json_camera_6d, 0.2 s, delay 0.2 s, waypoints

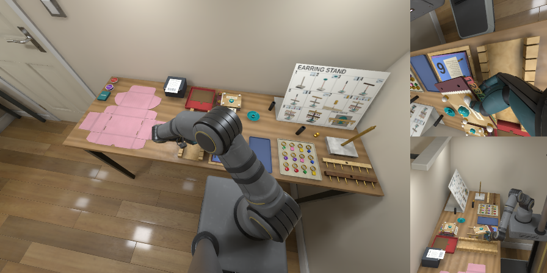R -1 -6 706, 91 -32 25, -6 52 86, 9, tips 13 31 103, 18 52 105, 4 53 105. Base. Head 9 60. Camera 709, 0 -50 -86
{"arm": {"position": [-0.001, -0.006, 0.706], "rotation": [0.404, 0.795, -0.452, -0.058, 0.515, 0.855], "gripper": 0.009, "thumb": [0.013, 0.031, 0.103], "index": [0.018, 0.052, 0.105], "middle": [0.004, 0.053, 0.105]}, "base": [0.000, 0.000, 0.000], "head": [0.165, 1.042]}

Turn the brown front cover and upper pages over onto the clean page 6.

{"arm": {"position": [0.038, -0.016, 0.710], "rotation": [-0.186, 0.856, -0.481, -0.044, 0.482, 0.875], "gripper": 0.000, "thumb": [0.015, 0.048, 0.097], "index": [0.017, 0.040, 0.100], "middle": [0.004, 0.046, 0.102]}, "base": [0.000, -0.001, 0.000], "head": [0.164, 1.042]}
